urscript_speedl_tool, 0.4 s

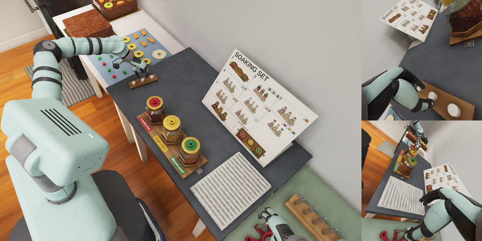R 256 692 78, 0 100 0, -9 0 100, 67, tips 13 0 104, 20 79 106, 6 79 106. L -177 857 813, 0 100 -1, -100 0 1, 16, tips 13 -20 105, 13 -59 105, 5 -36 62. Base. Camera 1745, 2 84 54, 100 -2 0

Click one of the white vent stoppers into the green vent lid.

speedl(in_tool([0.000, 0.000, 0.000, 0.00, 0.00, 0.00]), a=5) # right
rq_move(44) # right
set_thumb([0.000, 0.000, 0.000]) # right
set_index([0.000, 0.000, 0.000]) # right
set_middle([0.000, 0.000, 0.000]) # right
speedl(in_tool([0.001, -0.003, 0.010, 0.00, 0.00, 0.00]), a=5) # left
rq_move(205) # left
set_thumb([0.000, 0.000, 0.000]) # left
set_index([0.000, 0.000, 0.000]) # left
set_middle([0.000, 0.000, 0.000]) # left
set_base([0.000, 0.000, 0.000])
